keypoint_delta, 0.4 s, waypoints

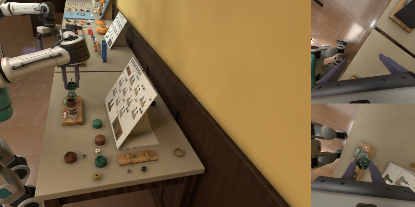R -371 572 1058, 0 100 0, 83 0 56, 46. L -551 510 1302, 0 100 0, 52 0 86, 128. Base. Camera 693, 6 51 86, 99 -11 0

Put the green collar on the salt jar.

R495505506507499504490499499 L500500500 B500500500
